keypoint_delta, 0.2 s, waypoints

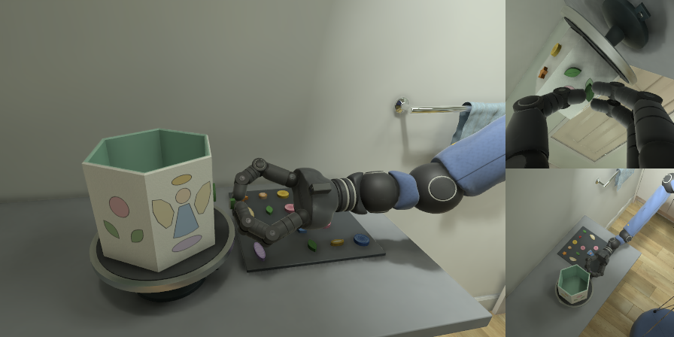R -24 258 420, -98 0 -20, 15 64 -76, 7, tips 0 -17 159, 15 12 161, -15 12 161. Camera 408, 1 42 91, 100 -2 0

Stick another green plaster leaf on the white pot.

R480500496502507494500498505t500506497i500495498m500495498
